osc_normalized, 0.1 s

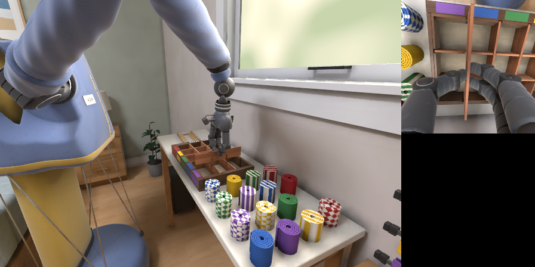R 689 -202 113, -6 9 -99, -27 96 10, 0, tips 0 -12 175, 15 10 178, -15 10 177. Base. Camera 530 -930 434, 11 94 -31, 99 -12 -3

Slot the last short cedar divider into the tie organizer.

[0.001, 0.000, -0.003, -0.005, 0.001, 0.001, 1.00, 0.000, 0.000, 0.000, 0.000, 0.000, 0.000, 0.000, 0.000, 0.000, 0.000, 0.000, 0.000]
